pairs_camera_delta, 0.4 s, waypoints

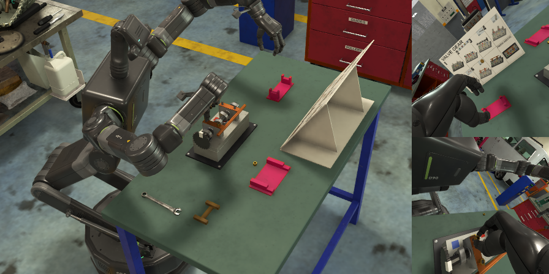R 2 -75 1765, 6 74 67, -21 -64 74, 0, tips 15 37 124, 16 59 126, 6 45 63, -10 42 56, -22 42 51. L 241 -334 1934, 7 74 67, -81 -34 47, 46, tips 14 -16 125, 24 -76 125, 6 -77 125, -10 -40 66, -21 -39 59. Camera 2119, -7 -74 -67

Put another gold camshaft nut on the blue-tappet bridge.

R: position x=+0 y=+3 z=+2 rotation rx=+0.1 ry=+0.0 rz=+0.0 grip=-1 thumb thumb_x=+0 thumb_y=+11 thumb_z=-3 index index_x=+2 index_y=-12 index_z=-4 middle middle_x=+0 middle_y=+0 middle_z=+0 ring ring_x=+0 ring_y=+0 ring_z=+0 little little_x=+0 little_y=+0 little_z=+0 | L: position x=+0 y=+0 z=+0 grip=+1 thumb thumb_x=+0 thumb_y=+0 thumb_z=-1 index index_x=+0 index_y=+0 index_z=+0 middle middle_x=+0 middle_y=+0 middle_z=+0 ring ring_x=+0 ring_y=+0 ring_z=-1 little little_x=+0 little_y=+0 little_z=+0
